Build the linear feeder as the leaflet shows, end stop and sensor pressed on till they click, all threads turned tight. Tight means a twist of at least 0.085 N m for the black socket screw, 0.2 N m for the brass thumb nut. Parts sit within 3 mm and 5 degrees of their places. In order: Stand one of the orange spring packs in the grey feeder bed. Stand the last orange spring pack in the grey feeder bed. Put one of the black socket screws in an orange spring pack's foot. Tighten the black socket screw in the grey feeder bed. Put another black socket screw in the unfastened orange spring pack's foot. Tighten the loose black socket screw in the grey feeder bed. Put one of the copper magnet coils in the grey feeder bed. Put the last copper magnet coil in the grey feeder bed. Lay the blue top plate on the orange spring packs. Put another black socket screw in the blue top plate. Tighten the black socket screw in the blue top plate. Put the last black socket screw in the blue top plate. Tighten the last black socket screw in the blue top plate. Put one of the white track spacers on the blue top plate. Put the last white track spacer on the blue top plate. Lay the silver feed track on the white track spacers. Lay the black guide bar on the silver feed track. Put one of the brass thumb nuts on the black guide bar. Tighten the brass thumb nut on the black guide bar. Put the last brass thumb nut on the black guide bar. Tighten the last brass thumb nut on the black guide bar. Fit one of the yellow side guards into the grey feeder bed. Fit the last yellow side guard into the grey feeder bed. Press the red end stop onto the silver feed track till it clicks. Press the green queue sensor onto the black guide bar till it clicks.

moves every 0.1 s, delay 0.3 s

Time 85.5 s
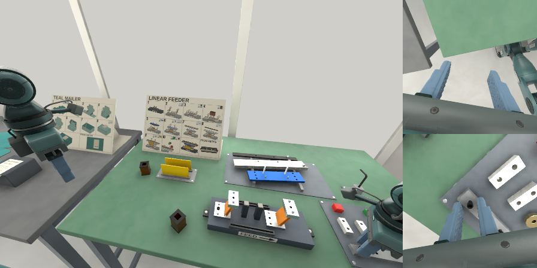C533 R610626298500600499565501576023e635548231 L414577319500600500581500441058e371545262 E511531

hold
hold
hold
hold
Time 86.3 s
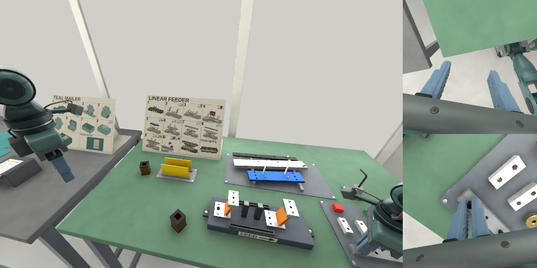C533 R610626298500600499565501576008e635548231 L414577319500600500581500441058e371545262 E511531

R487474505500486500500
R480473507500478500500e498490510
R474473509500473501500e497489515
R473475510500471501500e496490518
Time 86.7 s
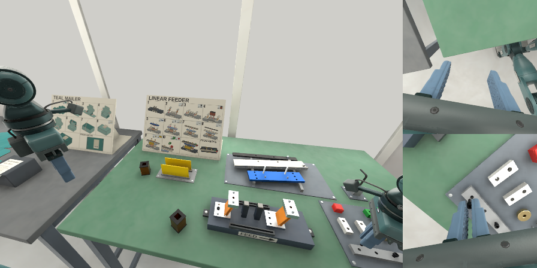C533 R608616299500600500559500581008e635547230 L414577319500600500581500441058e371545262 E511531

R472478510500470500500e494491522
R471480510500470500500e494490521
R471483510500470500500e492491523
R471484511500469501500e491491523
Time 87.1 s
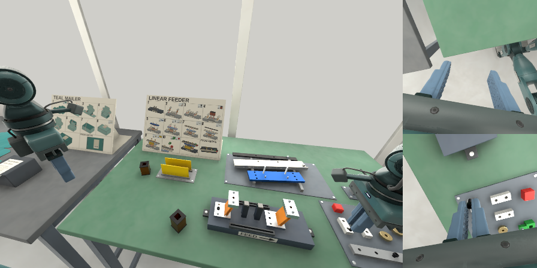C533 R597605303500600500521500598008e634543236 L414577319500600500581500441058e371546262 E511531

R471486511500469501500e490490523
R471488510500469500500
R470490510500468500500
R470492511500468501500
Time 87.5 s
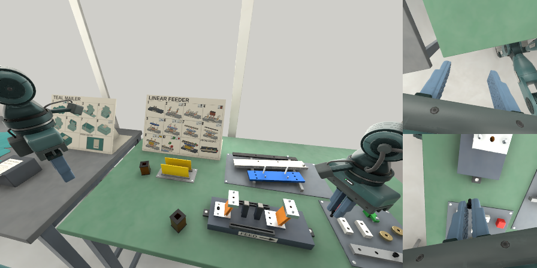C533 R584597307500600500474500597008e630538246 L414576319500600500581500441058e371545262 E511531

R470496511500468501500
R469500510500468501500
R470506510500469500500
R472513510501470500500
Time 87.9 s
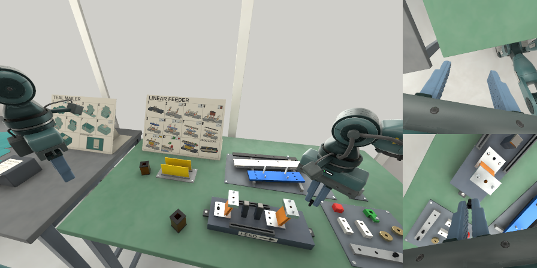C533 R570593312500600499432500573008e625535257 L414576319500600500581500441058e371545262 E511531

R476522509501475501500e486507519
R482529506500481501500e487508516
R489531503500488500500e493512510
R495528502500494500500
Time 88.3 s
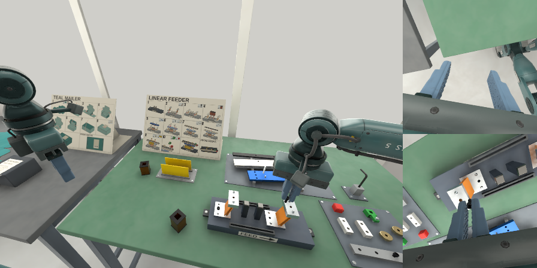C533 R557597316500600500406500534008e617536268 L414576319500600500581500441058e371545262 E511531

R499520501500498500500
R500512500
R500505500
hold
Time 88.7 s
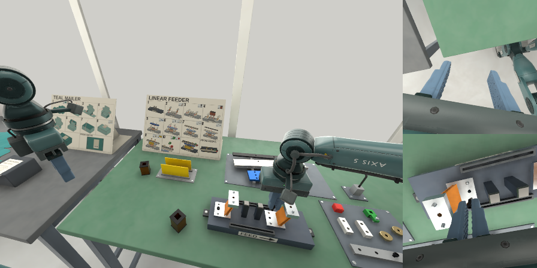C533 R553610317500600499402500519008e613541273 L414576319500600500581500441058e371545262 E511531

hold
R500505498
R500509497501499500500
R500510498
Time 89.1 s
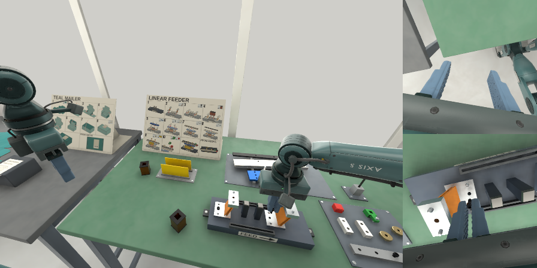C533 R553612317500600499402500519008e613542274 L414576319500600500581500441058e371545262 E511531

R500508499500500500500
hold
R500502500
hold
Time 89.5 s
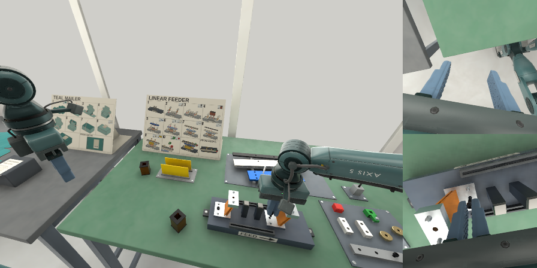C533 R553615317500600500402500518008e613544274 L414576319500600500581500441058e371545262 E511531

R500500500
hold
R500501500
R500503500
R500504500
R500503500
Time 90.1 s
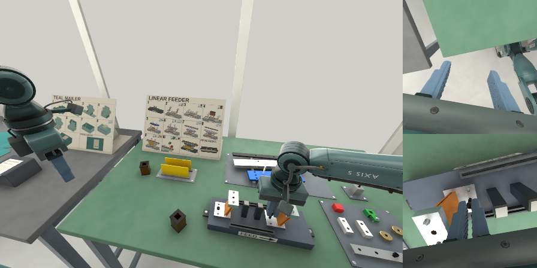C533 R553616316500600500402500518008e613544274 L414576319500600500581500441058e371545262 E511531

R500503500
R500504500
R500504500
R500504500
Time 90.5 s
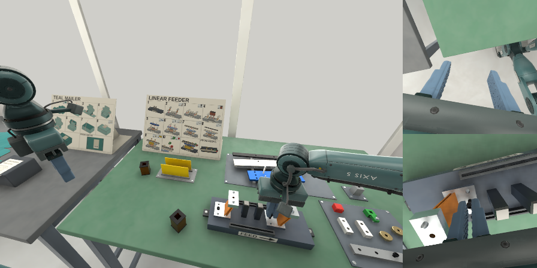C533 R553618316500600500402500518008e613545274 L414576319500600500581500441058e371545262 E511531

R500503500
R500502500
R500502500
hold
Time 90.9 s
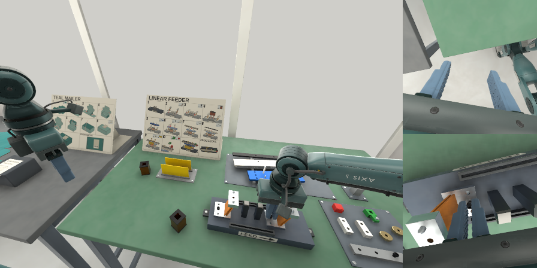C533 R553619316500600500402500518008e613546274 L414576319500600500581500441058e371545262 E511531

hold
R500501500500522500500
R500501500500545500500
R500501500500553500500e501500499
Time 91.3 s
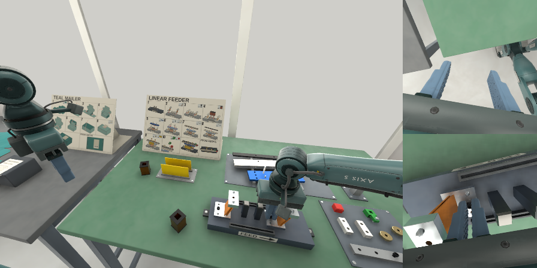C533 R553620317500600500402500518008e613546274 L414576319500600500581500441058e371545262 E511531

R500501500500553500500
R500501500500552499500
R500501500500553499500
R500501500501553500500
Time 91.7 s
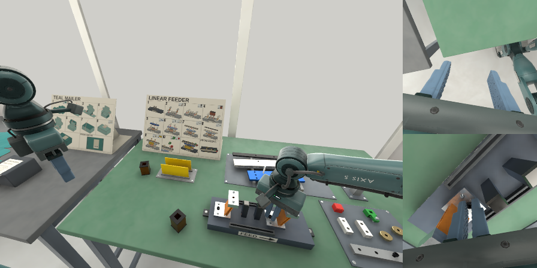C533 R553620317500600500432500573008e613547274 L414576319500600500581500441058e371545262 E511531

R500501500501553500500e500498499
R500501500500553499500
R500501500500553499500
R500501500500553500500
